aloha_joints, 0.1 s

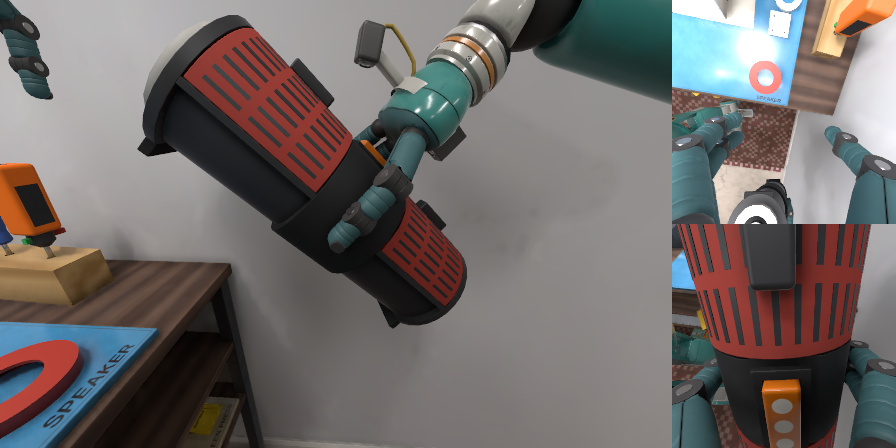R joints 56 52 -36 113 -84 71 -118, 414 -48 1005, 0 69 -72, 100 -1 0, 104, tips 0 -62 146, 12 59 147, -12 59 147. L joints 148 58 -144 91 142 -69 -160, 474 257 1120, 0 0 -100, 100 -10 0, 91, tips 0 55 146, 12 -53 147, -12 -53 147. Torso joints 485. Base. Head -9 23. Camera 202 -15 1077, 91 -15 -39, -16 -99 0
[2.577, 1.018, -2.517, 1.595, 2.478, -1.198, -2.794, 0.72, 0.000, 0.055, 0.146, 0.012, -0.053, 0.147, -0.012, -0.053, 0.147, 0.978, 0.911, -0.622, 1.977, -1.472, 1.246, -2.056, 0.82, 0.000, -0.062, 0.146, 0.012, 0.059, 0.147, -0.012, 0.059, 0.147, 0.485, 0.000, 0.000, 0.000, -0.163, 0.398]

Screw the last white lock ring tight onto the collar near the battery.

[2.572, 1.017, -2.517, 1.591, 2.479, -1.198, -2.797, 0.72, 0.000, 0.055, 0.146, 0.012, -0.054, 0.147, -0.012, -0.053, 0.147, 0.982, 0.911, -0.622, 1.975, -1.468, 1.250, -2.055, 0.71, 0.000, -0.025, 0.145, 0.012, 0.027, 0.147, -0.012, 0.028, 0.147, 0.485, 0.000, 0.000, 0.000, -0.164, 0.398]
